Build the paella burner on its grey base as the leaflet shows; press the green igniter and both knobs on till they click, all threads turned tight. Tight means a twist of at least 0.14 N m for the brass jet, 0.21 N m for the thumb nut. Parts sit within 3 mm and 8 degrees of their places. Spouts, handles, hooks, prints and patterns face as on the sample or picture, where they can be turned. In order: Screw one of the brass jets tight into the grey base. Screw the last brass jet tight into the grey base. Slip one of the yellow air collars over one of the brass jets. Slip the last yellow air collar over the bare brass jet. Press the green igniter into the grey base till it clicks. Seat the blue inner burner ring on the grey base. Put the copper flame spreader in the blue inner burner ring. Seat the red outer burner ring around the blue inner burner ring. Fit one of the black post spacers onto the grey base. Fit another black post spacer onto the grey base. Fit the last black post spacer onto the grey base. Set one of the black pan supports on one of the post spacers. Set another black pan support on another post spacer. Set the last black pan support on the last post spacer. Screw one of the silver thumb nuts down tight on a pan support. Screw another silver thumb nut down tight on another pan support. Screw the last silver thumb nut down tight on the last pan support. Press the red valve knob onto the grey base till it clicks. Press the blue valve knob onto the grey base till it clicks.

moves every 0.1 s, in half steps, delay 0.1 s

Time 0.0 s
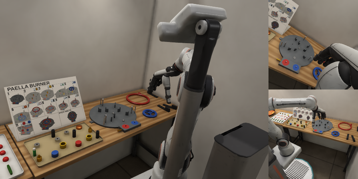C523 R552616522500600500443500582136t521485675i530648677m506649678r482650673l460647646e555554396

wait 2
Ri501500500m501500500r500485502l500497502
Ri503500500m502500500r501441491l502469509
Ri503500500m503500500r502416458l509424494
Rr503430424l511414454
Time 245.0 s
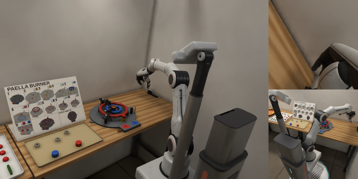C523 R545658664529589536425498566038t521525677i522607678m509562605r486557594l470555585e576590522

R550500586511512489500
R546512580511510489500
R536526569509508491500
R524544548507506493500
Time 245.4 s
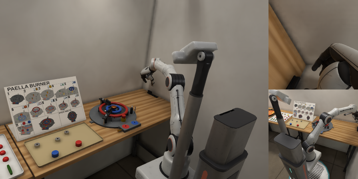C523 R558660684539584538431500572038t521525677i522607678m509562605r486557594l470555585e575603538

R512554525506502495500
R505544508
R500530502
R500512498
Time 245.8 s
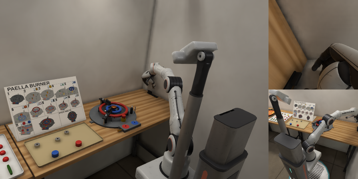C523 R561670690542582539433500574038t521525677i522607678m509562605r486557594l470555585e575606541

hold
hold
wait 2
R498498498
hold
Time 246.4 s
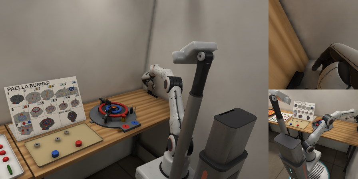C523 R561671690542582539432500574038t521525677i522607678m509562605r486557594l470555585e575606541

R498496496
hold
hold
hold
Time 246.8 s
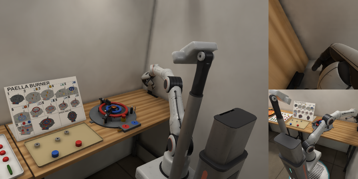C523 R561671690542582539432500574038t521525677i522607678m509562605r486557594l470555585e575605541

R502508498
R504520498
R506536497
R506542497t500503500i500498500
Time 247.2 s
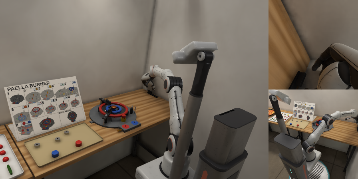C523 R561674690542582539432500574038t521525677i522607678m509562605r486557594l470555585e575606541

R502536498t500509500i500492500
R500524498t500512500i500488500
Rt500512500i500488500
Rt500498500i500488500
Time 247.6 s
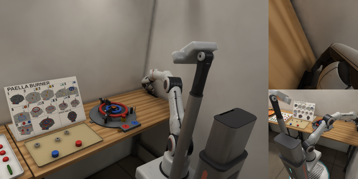C523 R561681690542582539432500574024t521534677i522597678m509562605r486557594l470555585e575607542

R500498498t500503499i500496499r500500499
Rt502514496i502487496m500500496r500500496l500501497
Rt502526494i503482494l501500496
Rt502527493i503479493m500500495r500500496l501501496
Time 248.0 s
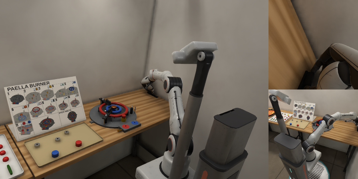C523 R561681690542582539432500574023t521534676i522595678m509562602r486557591l470556582e575607542

Rt502527493i503477493m500500495r500500496l501501496
Rr500500496
Rm500500496r500501496l501501497
Rm500500496r500501496l500501497
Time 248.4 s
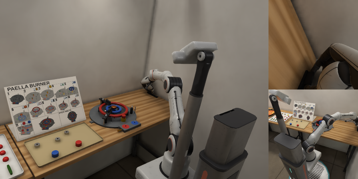C523 R561681690542582539432500574022t521535676i522595678m509562598r486557587l470557578e575607542

R500496498
R500486498m500500496r500501496l500501497
R500472498m500500496l500501497
R502444498
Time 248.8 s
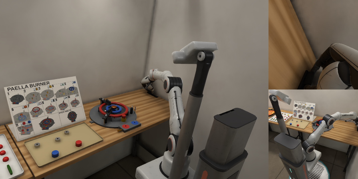C523 R561680690542582539432500574022t522535676i522595678m509562593r486558582l470558575e575607542

R500424496m500501497r499502498l500501498
R497410490
R492410481500496500500
R480426456500488500500m500501500r500502499
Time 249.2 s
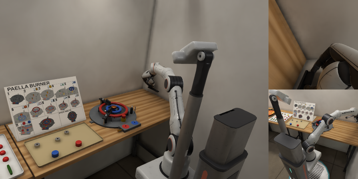C523 R561665689542582540432499573023t522535676i522595678m509563589r486560580l469559572e575604540

R468446433500482500500
R458470412500478498500
R457490404498476498500
R452500398498474500500
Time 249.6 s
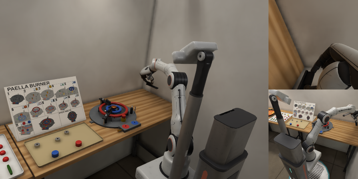C523 R553655674536581546422499563023t522535676i522595678m509564589r486561580l469559572e576594527

R453498400498474502500
R452498398496472500500
R454500398496472500500
R452500398496474500500
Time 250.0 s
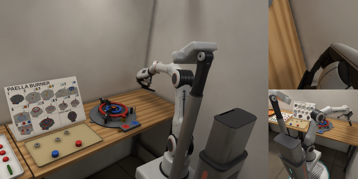C523 R542655653527581553411499546023t522535676i522595678m509564589r486561580l469559572e578584510

R455500400496474500500
R455500402496474500500
R455500400496472500500
R455498400496472500500
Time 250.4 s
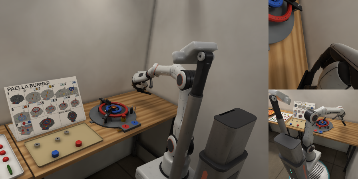C523 R532655632516580557404500528023t522535676i522595678m509564589r486561580l469559572e581580494

R452498398496474500500
R455500402496474500500
R453500400496472500500
R455500404496474500500
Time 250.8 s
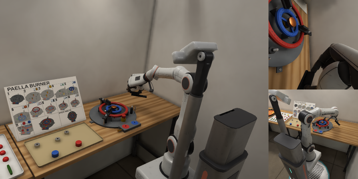C523 R519655608503581559400500505023t522535676i522595678m509564589r486561580l469559572e585578478

R455500402496474500500
R455500404498474500500
R455500406498474500500
R463502423496478500500
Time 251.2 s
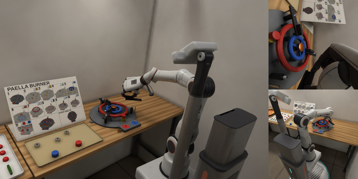C523 R509655588492580559401500486023t522535676i522595678m509564589r486561580l469559572e590579468

R470506438496482500500
R483514463496488500500
R494520482
R500514496
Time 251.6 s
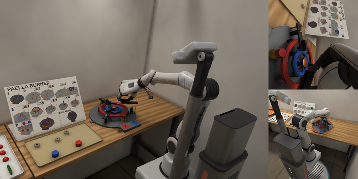C523 R504657579487581557403500478023t522535676i522595678m509564589r486561580l469559572e592579465

hold
hold
hold
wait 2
R502498502
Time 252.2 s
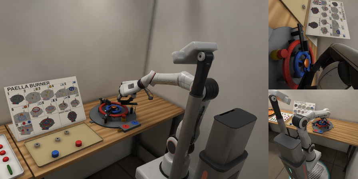C523 R504659579487582556403499478023t522535676i522595678m509564589r486561580l469559572e591579466

Rt500526493
hold
hold
R502504498502498498500
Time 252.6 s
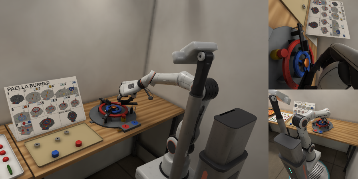C523 R504659579487582556403499478023t521535676i522595678m509564589r486561580l469559572e591579466

R502508498502496496500
R502512498500496496500
R502510498500496498500
R502510498
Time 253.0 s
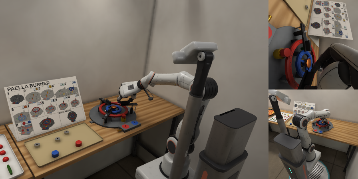C523 R504661578487582556403502475023t521535676i522595678m509564589r486561580l469559572e591579467

R502508500
R502504500
hold
hold
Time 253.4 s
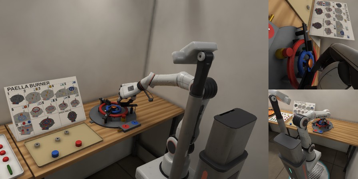C523 R504663578487582556403502474023t521535676i522595678m509564589r486561580l469559572e591579467

R502504500
R502510500
R502514500
R502512500t502525494
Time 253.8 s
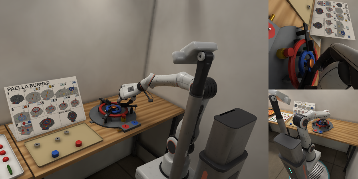C523 R504664578487582556403502474023t521535676i522595678m509564589r486561580l469559572e590579468

R502510500
R502508500
R502506500
hold
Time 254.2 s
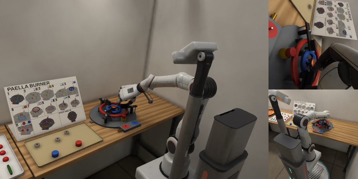C523 R504666578487582556403502475022t519536676i522596678m509564589r486561580l469559572e590579468

R500502500498500500500
Rt505523494
hold
R502502502t504518496i502481495
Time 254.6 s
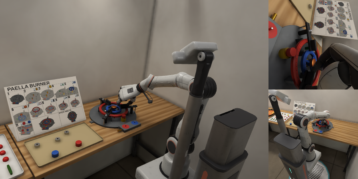C523 R504667578488582556403502475022t519536676i522596678m509564589r486561580l469559572e590579469

Rt501506499i500493499
R502500500t500499500i500501500
Rt500498500
Rt500498500i501501500
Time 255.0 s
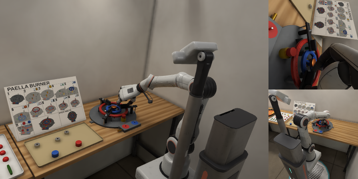C523 R504667578487582556403502475025t519535676i522598678m509564589r486561580l469559572e590579469

Rt500498500i500501500
Rt500494500i500505500m500499502r500499502l500499502
Rt502493500i500506499m500499508r500500505
Rt503494501i500504500m500499508r500497508l501497507
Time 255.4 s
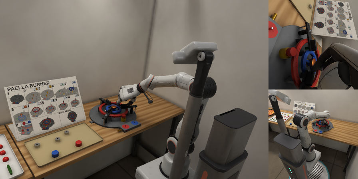C523 R504667578487582556403502475030t518531676i522602678m509563590r486561581l469559573e590579469

Rt504496501m500500509r500499504l501498505
Rt504497501m500500508r500496506l502497505
Rt504498501m500499507r500498507l501499506
Rt502506501i499494500l501500506
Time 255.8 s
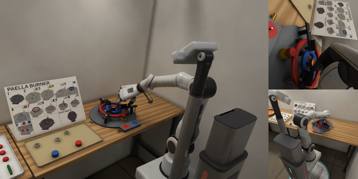C523 R504666578487582556403502475034t520528676i522604678m509562602r486557589l470555580e590579469

Rt502512500i500488500
Rt502513500i500487500
Ri500488500
Rt501509497i501490497m500501499r500500498l500500499
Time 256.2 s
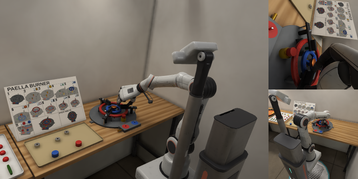C523 R504667578487582556403502475023t521535678i521597679m509561605r486557594l470556585e590579469

Rt502519495i503482494m500500496r500500496l500500496
Rt502527492i504476491m500500495r500500496l501500496
Rm500500495r500500496l501501496
Rt502527493i503475493m500500495r500500496l501501496
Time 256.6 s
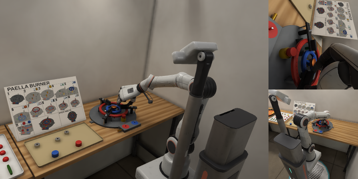C523 R504667578487582556403502475022t521536677i522596678m509562600r486557589l470556580e590579469

Rm500500496r500500496
Rm500500496r500501496l500501497
Rm500500496r500501496l500501497
Rt502525493i504475493
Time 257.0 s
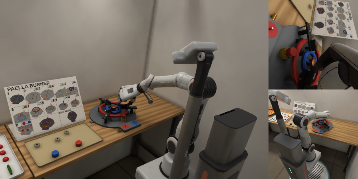C523 R504667578487582556403502475022t521536677i521596678m510562595r486557585l470557577e590579469

Rt501512497i502488497m500500499r500500499l501500500
R502496500t500499500i499500500m500500503r500499502l500499502
Ri500501500m500500503
Rt500499500i500501500m500500502
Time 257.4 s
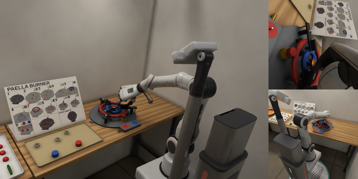C523 R504667578487582556403502475024t521534677i521597678m510562595r487557584l470557576e590579469

R500498500t500498500i500501500
Rt500497500i500503500
Rt500493500i500507500m500500503r500500503l501500502
Rt500496500i500505500l501499505
Rm499500507l501499506
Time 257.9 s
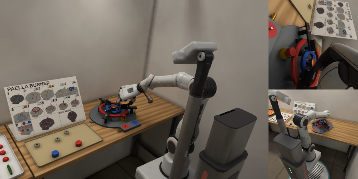C523 R504666578487582556403502475032t521529677i521603678m510562597r487556587l470557578e590579469

Rm499500507r499500503l500498504
Rr499500503l500500503
R502496500r500500503
R502490500r500500503
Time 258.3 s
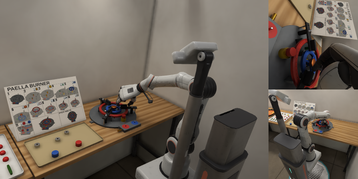C523 R504666578487582556403502475034t521528677i521605678m509561604r486556590l470555583e590579469

R502482500
R500474500r500501502
R500472500
R502480500
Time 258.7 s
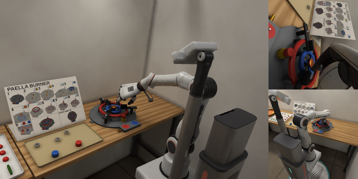C523 R504663578487582556403502475034t521528677i521605678m509561605r486556593l470556585e590579468

R502488500
hold
R500498500
hold
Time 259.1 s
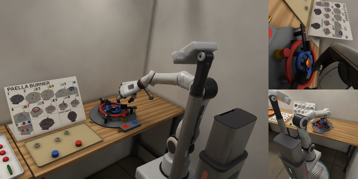C523 R504660578487582556403502475034t521528677i521605678m509561605r486557594l470556585e591579467

hold
Rt500499500i500502500m500500502
Rt500489502i501514502m499502520
Rt500473502i503528502m498517549
Rt500463499i507535499m498559566
Rt501468496i506525497m499573550
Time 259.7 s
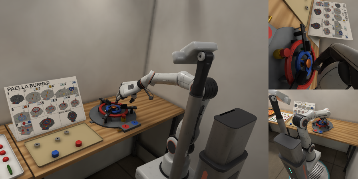C523 R504660578487582556403502475067t521510679i523627681m507569642r486557594l470556585e591579467

Ri509515497m502561521
Rt500492498m503537503
hold
hold
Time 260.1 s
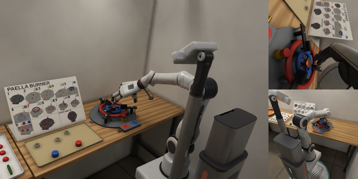C523 R504660578487582556403502475136t521484675i533648677m509645678r486557594l470556585e591579467

hold
R500490498t500511502i500493501m500495500
R493480493t500516502i500487501m500489500
R476484476496504498500t500516501i500487500m500488500
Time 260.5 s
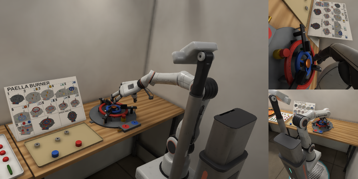C523 R503658578487582556403502475127t521494677i533640678m509644678r486557594l470556585e591579466

R458494456492506499500t500511500i500490500m500488500
R440498439488508499500t500510500i500489500m500488500
R431496430486508497500t500512500i500488500m500488500
R425496425486508497500t500512500i500489500m500488500
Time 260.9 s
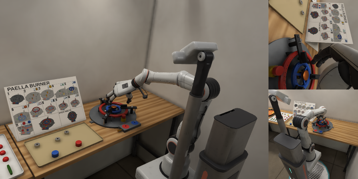C523 R494658568491586551402502480101t521507677i533627678m509630678r486557594l470556585e593579467

R425498425484510499500t500510500i500489500m500488500
R422498421484510501500t500509500i500488500m500488500
R423496423484510501500t500509500i500488500m500488500
R425496423484508501500t500509500i500488500m500488500
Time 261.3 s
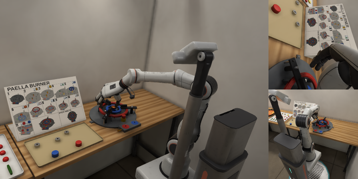C523 R477658551496591541401502487072t521520677i533612678m509614678r486557594l470556585e593579471

R425496423482508502500t500509500i500488500m500488500
R425498425482510502500t500509500i500494500m500489500
R425498425484510501500t500509500i500495500m500494500
R427498426484508501500t500504500m500497500
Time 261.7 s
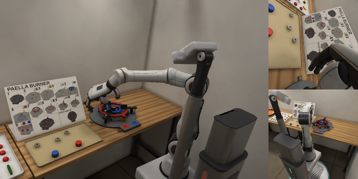C523 R458657532500596529400502495046t521532677i533599678m509599678r486557594l470556585e584578478

R425498423484510503500t500500499m500499500
R427498424484510503500t500505499i500496499m500496499r499500498l500500499
R427498424482510504500t500502500i501500500m500499500r499500500l500499500
R427498424482510504500i500501500
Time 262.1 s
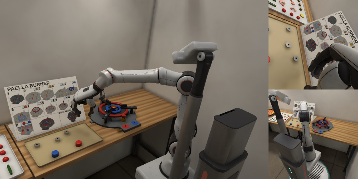C523 R444657517502598520400501502039t521536676i533596678m509596678r486557593l470556584e576579480

R425498425484508503500m500502500r500500501l501500501
R427498424484508503500i500501500
R431502430484510503500
R438518435484508505500
